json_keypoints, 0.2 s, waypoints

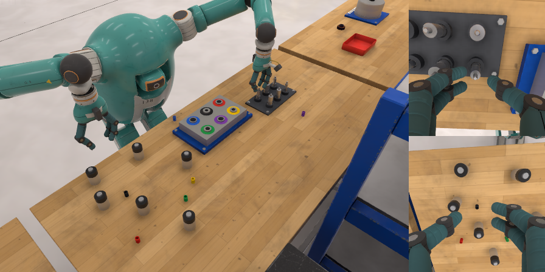R 379 -367 1070, -1 0 -100, -3 100 0, 40, tips 0 -29 146, 12 28 146, -12 28 146. L 442 312 941, -1 0 -100, 3 -100 0, 27, tips 0 23 145, 12 -21 147, -12 -21 147. Base. Camera 1052 -603 1700, -52 50 -70, 71 71 -2
{"right": {"points": [379.9, -366.5, 1189.6, 380.0, -396.6, 1069.6, 378.1, -337.0, 1069.5], "thumb": [0.0, -29.2, 145.6], "index": [11.5, 27.5, 146.4], "middle": [-11.5, 27.5, 146.4]}, "left": {"points": [442.5, 311.1, 1061.0, 442.5, 288.0, 940.9, 441.2, 335.0, 941.0], "thumb": [0.0, 22.9, 145.1], "index": [11.5, -21.5, 146.8], "middle": [-11.5, -20.9, 146.8]}, "base": [0.0, 0.0, 0.000]}

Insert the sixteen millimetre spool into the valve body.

{"right": {"points": [379.9, -366.4, 1189.6, 380.0, -396.5, 1069.7, 378.2, -337.0, 1069.6], "thumb": [0.0, -28.3, 145.6], "index": [11.5, 27.7, 146.3], "middle": [-11.5, 27.7, 146.3]}, "left": {"points": [442.4, 311.2, 1044.0, 442.4, 292.0, 923.9, 441.3, 331.0, 924.0], "thumb": [0.0, 18.9, 145.1], "index": [11.5, -16.5, 146.8], "middle": [-11.5, -17.2, 146.8]}, "base": [-0.4, 0.5, 0.001]}
